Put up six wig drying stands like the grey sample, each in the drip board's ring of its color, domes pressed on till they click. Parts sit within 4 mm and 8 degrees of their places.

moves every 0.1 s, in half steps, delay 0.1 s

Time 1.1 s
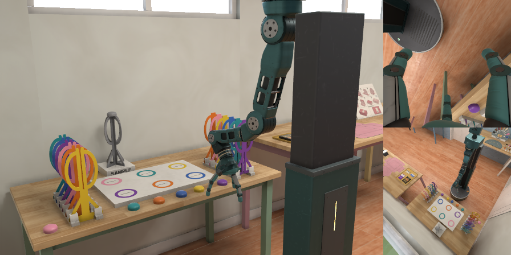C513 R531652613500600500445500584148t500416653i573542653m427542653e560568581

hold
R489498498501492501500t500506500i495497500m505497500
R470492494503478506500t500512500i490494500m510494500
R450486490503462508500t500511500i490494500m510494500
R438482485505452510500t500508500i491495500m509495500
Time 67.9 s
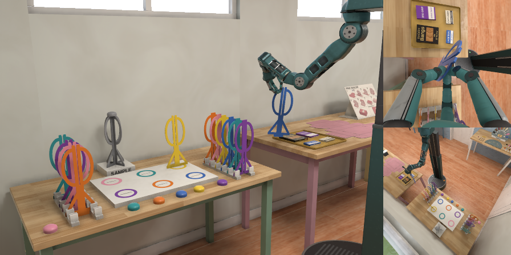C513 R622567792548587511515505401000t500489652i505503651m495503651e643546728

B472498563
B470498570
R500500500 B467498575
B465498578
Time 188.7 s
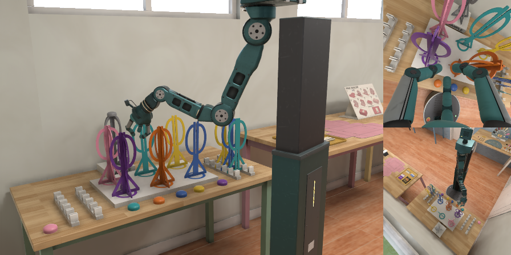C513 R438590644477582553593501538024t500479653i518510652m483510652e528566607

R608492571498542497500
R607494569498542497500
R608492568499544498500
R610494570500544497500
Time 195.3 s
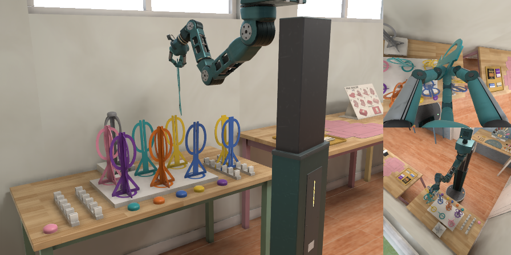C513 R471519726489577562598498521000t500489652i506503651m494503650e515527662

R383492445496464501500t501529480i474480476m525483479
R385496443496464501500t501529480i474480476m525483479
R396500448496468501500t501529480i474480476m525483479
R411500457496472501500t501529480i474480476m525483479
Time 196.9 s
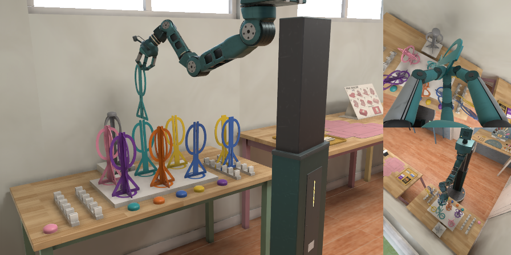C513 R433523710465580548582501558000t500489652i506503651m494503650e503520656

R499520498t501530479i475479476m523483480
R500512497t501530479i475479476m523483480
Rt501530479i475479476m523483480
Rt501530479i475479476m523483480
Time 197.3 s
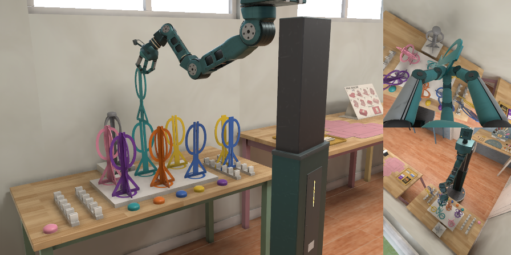C513 R433526709465580548582500558000t500489652i506503651m494503650e504522656

Rt501530478i475479476m523483480
R500504500t501530478i475479476m523483480
R500526500t501530478i476479476m523483480
R500554500t501530478i476478476m523483480
R500580500t501530479i476478477m522483481
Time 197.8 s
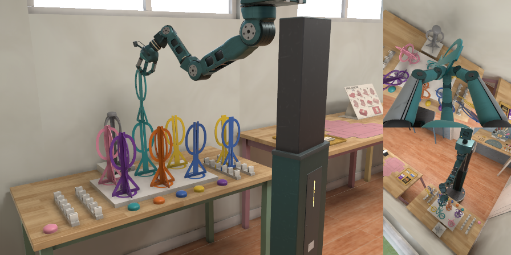C513 R433532710465580548582501558000t500489652i506503651m494503650e505525654

R500598500t501530479i476478477m522484481
R500608500t501530479i476478477m522484481
R500608500t501530479i476478477m522484481
R499598498t501530478i476478476m522484481
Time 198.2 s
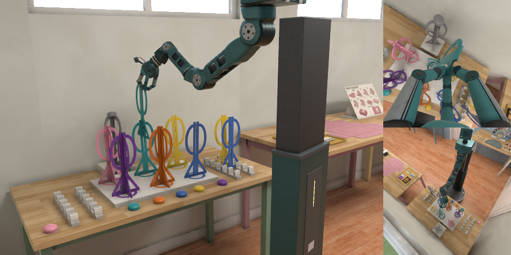C513 R433553710465580548582500558000t500489652i506503651m494503650e509536650

R499584498t501530478i476478476m522484481
R500562500t501530478i476478476m522484481
R500544500t501530478i476478476m522484481
R502532499t501530478i476478476m522484481
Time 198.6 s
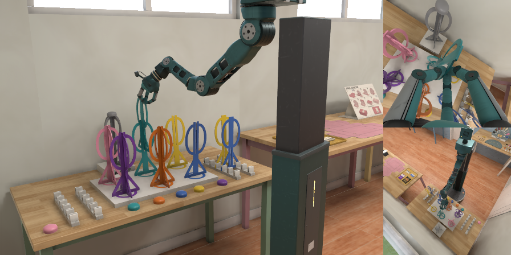C513 R433567710465580548582500558000t500489652i506503651m494503650e512540647

R502524499t501530479i476478477m522484482
R502518499t501530479i476478477m521484482
R500518500t501530479i476478477m521484482
Rt501530479i476478477m521484482
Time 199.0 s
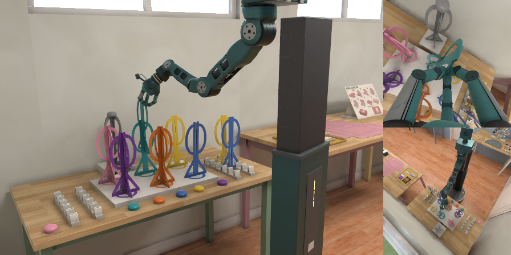C513 R434568709464579549582501558000t500489652i506503651m494503650e512541647

Rt501531478i476478477m521484482
Rt501531478i477478477m521484482
R498508501t501531478i477478477m521484482
R500496500t501531478i477478477m521484482
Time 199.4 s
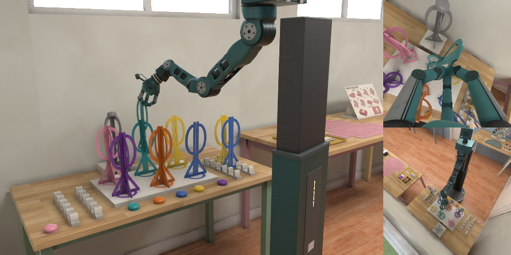C513 R433568709465580549582501558000t500489652i506503651m494503650e512541647

R498484501t501531478i477478477m521484482
R498474504t501531478i477477477m521484482
R501478502t501531478i477477477m521484482
R503488498t501531478i477477477m521484482
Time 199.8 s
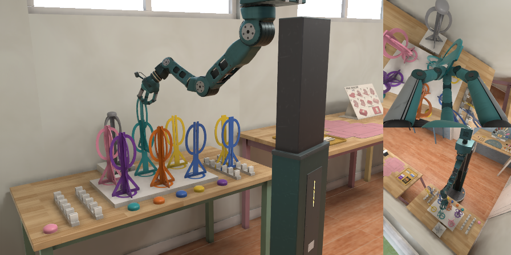C513 R433565710465580548582500558000t500489652i506503651m494503650e512540648

Rt501531478i477477477m521484482
Rt501531478i477477477m520484483
Rt501531478i477477477m520484483
R498504501t501531478i477477477m520484483
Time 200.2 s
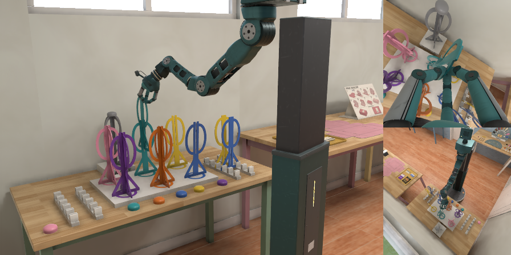C513 R433564709465580548582500558000t500489652i506503651m494503650e512540647

R500508500t501531478i477477477m520484483
R502516499t501531478i477477477m520484483
R502520499t501531478i477477477m520484483
R500524500t501531478i477477477m520484483
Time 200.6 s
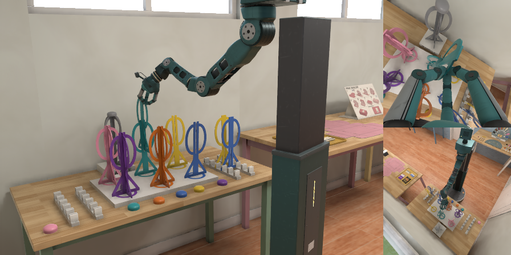C513 R433567709465580548582500558000t500489652i506503651m494503650e512541647

R500522500t501531478i477477477m520484483
R500514500t501531478i477477477m520484483
Rt501531478i478477477m520484483
Rt501531477i478477477m520484483
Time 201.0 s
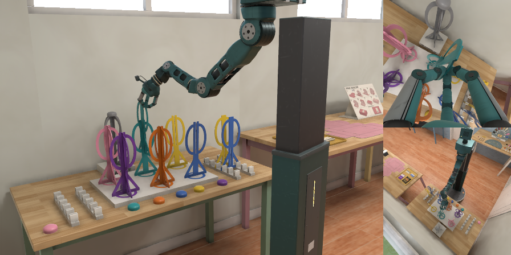C513 R433570710465580548582500558000t500489652i506503651m494503650e513542647

Rt501531477i478477477m519484483
R499504498t501531478i478477478m519484484
R500524497t501531478i478477478m519484484
R502550496t501531478i478477478m519484484
R504574495t501531478i478476478m519484484
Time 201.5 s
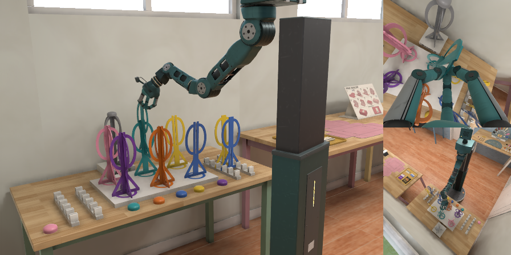C513 R434575709465580548582500558000t500489652i506503651m494503650e513543646

R504586495t501531478i478476478m519484484
R503588493t502531478i478476478m519484484
R503580493t502531477i478476477m519484484
R502560496t502531477i478476477m519484484
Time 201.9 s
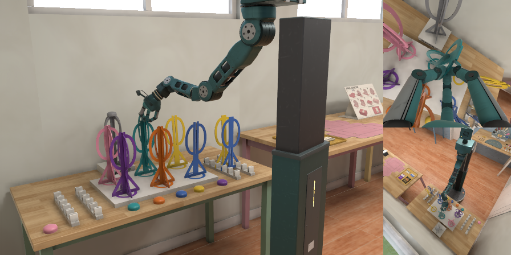C513 R434593708465580548582500558000t500489652i506503651m494503651e515546644

R502540499t502531477i478476477m519484484
R501524502t502531477i478476477m519484484
R500516500t502531477i478476477m519484484
R500508500t502531477i478476477m518484484
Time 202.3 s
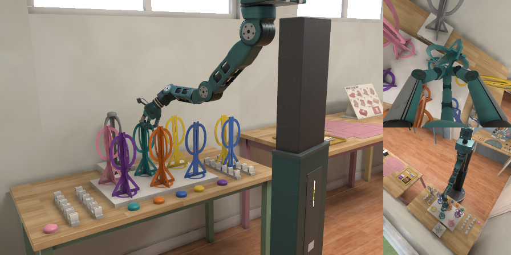C513 R434599708465580549582501558000t500489652i506503651m494503650e515546644

Rt502531477i478476477m518484484
Rt502531478i478476478m518484485
Rt502531478i478476478m518484485
Rt501525484i480484484m514488489
R500502500t500509496i494493496m505495497
R500498500t500499500i501500500m499500500
Rt500499500
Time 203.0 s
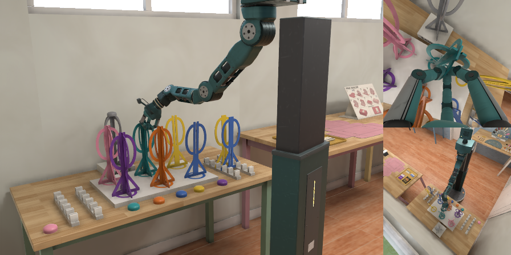C513 R434599708465580549582501558001t500488653i506504652m494504651e515546644

Rt500499499i501501499m499501499
Rt500499499i502501500m498501500
Rt500496499i507504500m494503500
Rt500492499i511507500m490506501
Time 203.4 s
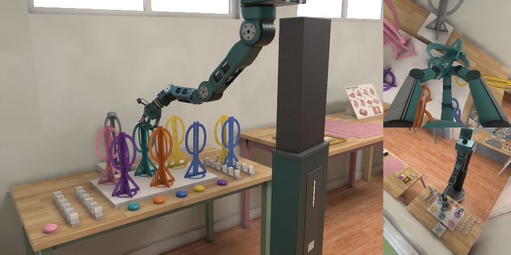C513 R434599708465580548582501558006t500485652i509505652m491505651e515546644

Rt500494500i509505500
Rt500497501i505503501m495503502
R502492496t500500501m498501501
R508482490
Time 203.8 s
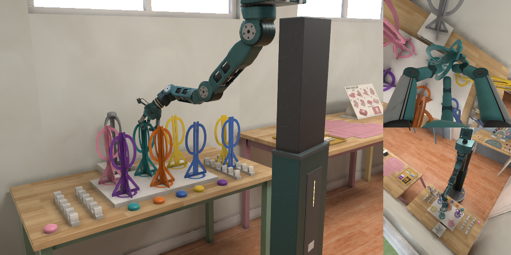C513 R434599708465580548582501558025t500479652i518510652m482510652e515546643

R521472488499506498500
R536468489497514500500
R559472505496528498500
R586484525495544496500
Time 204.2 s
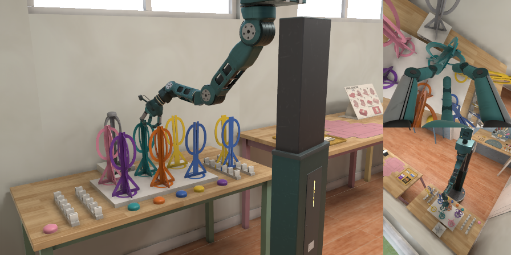C513 R440593706468581550585501553025t500479653i518511653m482510652e520552639

R603492543495558496500
R610500550497562495500
R611500552498562497500
R613500550499564496500
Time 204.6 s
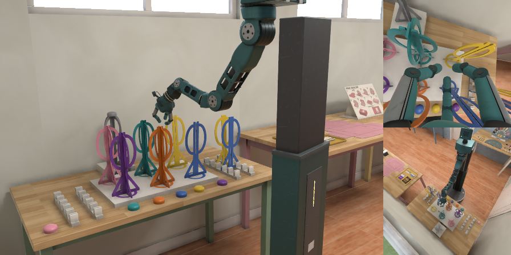C513 R461592715492583555599500516025t500479653i518511653m482510652e527557637

R614500548500564497500
R615500547500564497500
R616500544500564497500
R616500541502562499500
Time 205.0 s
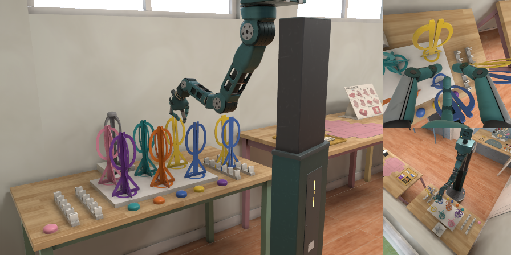C513 R486592724517584552596498471025t500479653i518511653m482510652e531558638

R617500538503562498500
R619502534503562498500
R610502528504556499500
R598504522504548499500
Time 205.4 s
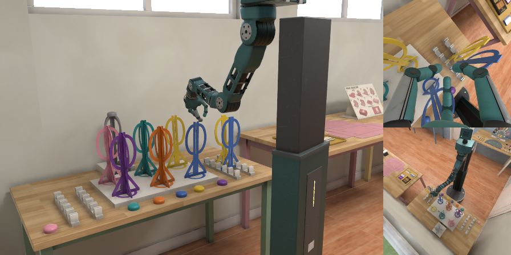C513 R511592732538583541574499433025t500479653i518511653m482510652e535558641

R575506516503536498500
R551508511502524499500
R529508507502512499500
hold
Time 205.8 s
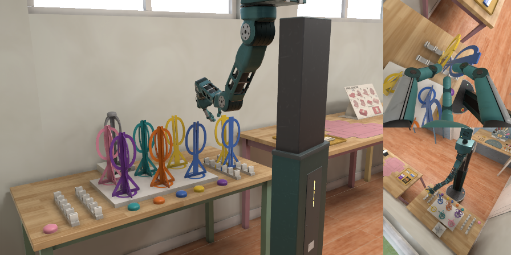C513 R525593734547582532557500418025t500479653i518511653m482510652e537557643

hold
R497498500500500500500
Rt500501500i499500500
R503510508t500506500i495497500m504498500
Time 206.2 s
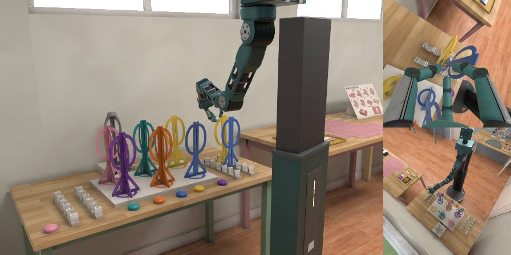C513 R526593735547582532556500417025t500479653i518511653m482510652e537557643

R507526520
R512532524t500506500i495497500m504498500
R514530520t500506500i495497500m504498500
R511520509t500506500i495497500m504498500
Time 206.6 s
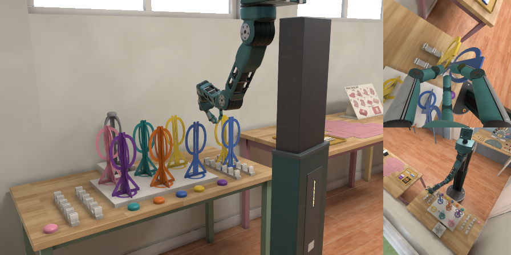C513 R528598738548582532556500417014t500486653i513508653m486508652e538556645

R504508502500500500500t500506500i495497500m504498500
Rt500502499i498499499m501500500
Rt500512493i485491490m514492492
Rt500522486i473485479m525486481
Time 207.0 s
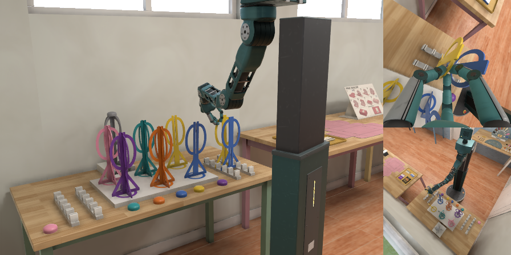C513 R528600739548582532556500417008t500489653i511506653m488507653e538555646

Rt500528481i469482472m530483474
Ri472484476m526485478
Rt500527481i474485477m525485479
Ri475485478m524485479
Ri475484478m524485479
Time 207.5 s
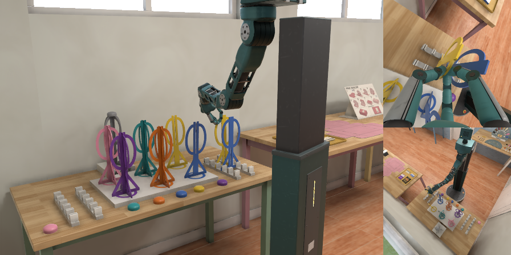C513 R528600739548582532556500417000t500489652i506503650m493504650e538556645

Ri475484479m524485480
Ri475484479m524485480
R500494500i475484479m523485480
R500476500i476484479m523484480
R498456501t500528481i476483478m523484480
R498442501500498500500i476483479m523484480
